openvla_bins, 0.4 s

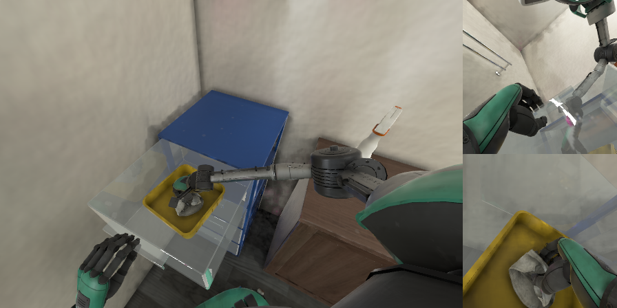R -175 175 694, -5 75 67, -77 -45 45, 23, tips 15 31 123, 21 69 125, 4 68 125, -12 65 122, -28 67 109. L -228 221 435, 43 -54 72, -10 77 63, 16, tips 15 -37 124, 21 -68 125, 4 -69 125, -13 -69 121, -28 -67 109. Base. Head -25 41. Camera 656, 4 -69 -72

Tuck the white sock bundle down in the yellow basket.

130 127 126 128 128 128 66 128 126 129 128 128 128 128 128 128 128 127 128 128 128 128 128 128 128 128 128 128 5 128 128 129 128 128 128 128 128 128 128 128 128 127 127 128 128 128 128 128 128
